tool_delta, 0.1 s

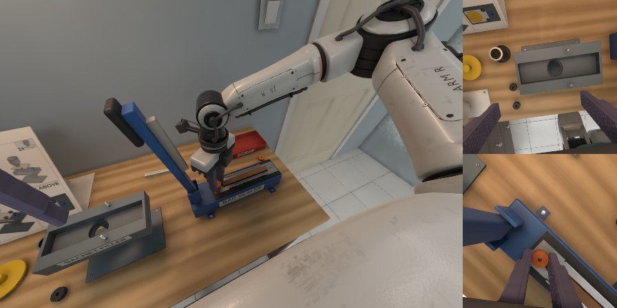R -47 424 267, -3 100 -2, 52 3 85, 26. L -338 246 66, 0 100 0, 91 0 41, 128. Base. Head -24 47. Camera 518, 0 73 68, 100 0 0

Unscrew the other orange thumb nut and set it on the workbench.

R500500500500501449510 L500500500 B500500500 E499499
